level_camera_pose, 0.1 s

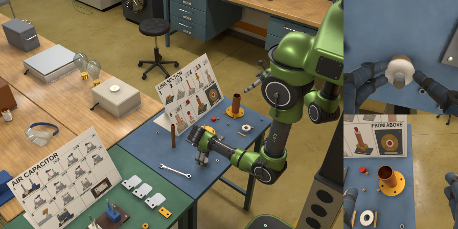R 397 1112 1493, -51 77 39, 60 0 80, 126, tips 0 -75 146, 12 74 147, -12 74 147. L 113 1282 1119, 0 100 0, 52 0 85, 36, tips 0 26 145, 12 -27 146, -12 -26 146. Base. Camera 2200, -2 66 75, 100 4 0
R599778623449577539560500580126t500500500i500500500m500500500 L528820530500600500552500585036t500500500i500500500m500500500 B500500500

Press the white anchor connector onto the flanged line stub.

L528820530500600500552500585021t500488496i500511497m500510498
